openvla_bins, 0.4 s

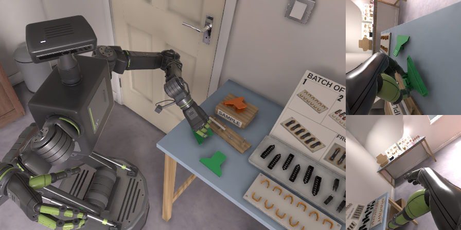R -205 167 591, 90 -1 44, 33 66 -67, 96, tips 15 -12 123, 21 106 124, 4 106 125, -13 107 122, -28 104 102. L 126 64 1119, 51 44 74, -32 -70 63, 16, tips 14 -26 124, 15 -68 125, 6 -45 63, -10 -43 56, -22 -42 51. Base. Camera 892, 5 -68 -73

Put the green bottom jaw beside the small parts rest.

128 128 128 128 128 128 255 128 128 128 128 128 128 128 128 128 128 128 128 128 128 128 125 136 135 129 129 128 2 128 128 128 128 128 128 128 128 128 128 128 128 128 128 128 128 128 128
